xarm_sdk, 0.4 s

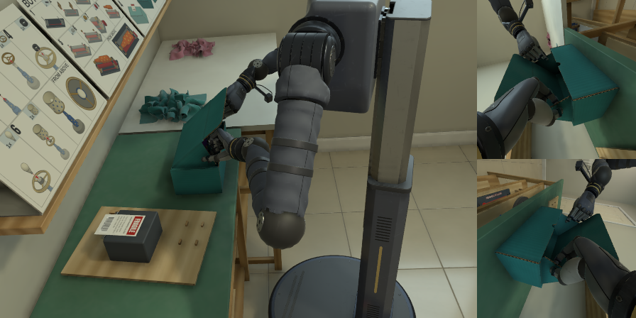R 462 -130 126, 79 35 -51, -36 93 7, 0, tips 15 39 123, 17 52 123, 7 45 63, -10 43 56, -22 42 51. L 401 93 128, 87 16 -47, -21 97 -7, 0, tips 15 -39 123, 17 -52 123, 6 -45 62, -10 -43 56, -22 -42 51. Base. Camera -121 1063 881, 32 -75 -58, -94 -33 -9
right.set_servo_cartesian([462.3, -129.7, 126.1, 172.2, 59.0, -165.3])
right.set_gripper_position(0)
right.move_thumb(15.1, 38.9, 123.0)
right.move_index(16.9, 51.8, 123.1)
right.move_middle(6.7, 44.8, 62.7)
right.move_ring(-10.0, 42.6, 56.0)
right.move_little(-21.8, 41.6, 51.0)
left.set_servo_cartesian([400.7, 93.2, 128.1, -171.4, 61.8, -160.1])
left.set_gripper_position(0)
left.move_thumb(14.9, -38.9, 122.9)
left.move_index(17.1, -51.7, 123.2)
left.move_middle(6.5, -44.8, 62.2)
left.move_ring(-10.5, -42.6, 56.0)
left.move_little(-22.0, -41.9, 50.8)
base.move(0.0, 0.0, 0.0)

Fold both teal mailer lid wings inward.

right.set_servo_cartesian([471.4, -131.0, 147.1, 172.5, 48.9, -164.5])
right.move_thumb(17.2, 55.8, 116.4)
right.move_index(18.8, 39.6, 117.7)
right.move_middle(6.6, 44.6, 63.4)
right.move_ring(-10.5, 42.1, 56.5)
right.move_little(-21.2, 40.8, 51.4)
left.set_servo_cartesian([409.8, 97.9, 148.1, -172.8, 51.9, -161.3])
left.move_thumb(17.0, -53.1, 117.7)
left.move_index(19.9, -39.2, 118.1)
left.move_middle(6.5, -44.9, 62.2)
left.move_ring(-10.7, -42.8, 55.8)
left.move_little(-21.3, -42.0, 51.4)
base.move(-0.1, 0.0, 0.0)
